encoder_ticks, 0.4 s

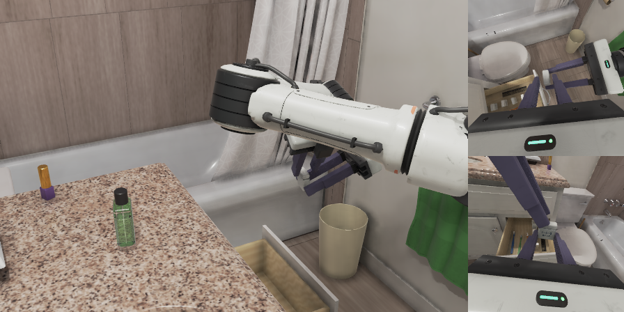R joints 47 11 -52 58 -80 48 -70, 588 99 304, 19 88 -43, 98 -21 0, 41. L joints 96 37 -111 104 -121 52 71, 576 113 358, 52 -18 -83, -21 -98 8, 34. Torso joints 326. Camera -261 713 900, 80 -40 -45, -45 -89 0
2587,2172,1455,2704,1136,2594,1250,41,3135,2471,790,3234,675,2642,2852,34,326

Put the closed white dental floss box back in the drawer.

2586,2173,1454,2706,1136,2593,1252,31,3105,2447,788,3190,659,2622,2848,34,326
